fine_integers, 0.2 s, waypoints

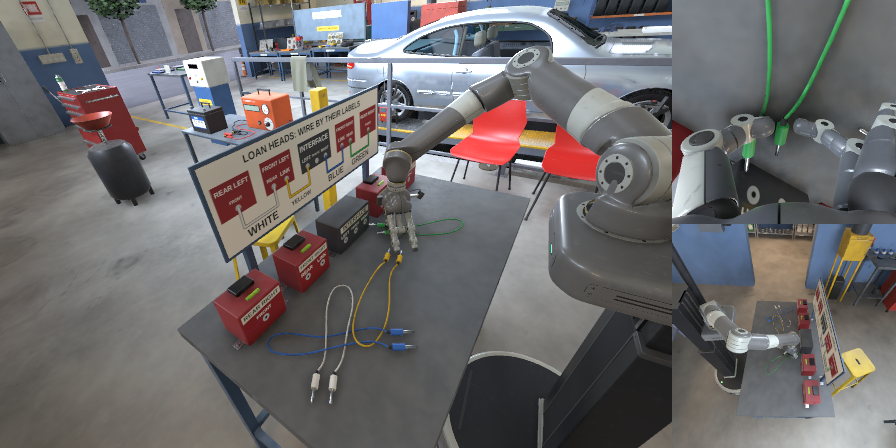R 579 -150 5, -1 9 -100, -63 77 7, 22, tips 0 -24 157, 30 123 159, 0 22 160, -30 123 159. Base. Camera 286 685 679, 44 -69 -58, -87 -49 -8
57929,-14999,483,-10428,29367,1331,2243,0,-2373,15667,3034,12296,15861,0,2200,16023,-3034,12293,15863,0,0,0

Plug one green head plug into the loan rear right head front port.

58548,-14555,275,-10426,29421,1479,2361,0,-2475,15841,3034,12575,15589,0,2227,16037,-3034,12574,15590,69,0,6
